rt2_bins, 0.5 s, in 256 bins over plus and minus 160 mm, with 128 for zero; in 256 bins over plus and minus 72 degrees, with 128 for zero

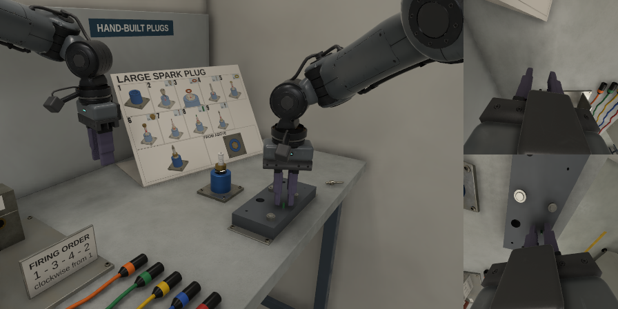R 295 -333 50, 0 0 -100, -28 -96 0, 17. L 441 40 112, 0 0 -100, -85 -52 0, 33. Base. Camera -300 -93 387, 91 -19 -36, -20 -98 1

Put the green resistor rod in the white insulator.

0 128 128 126 128 128 128 255 128 128 128 128 128 128 166 128 128 128
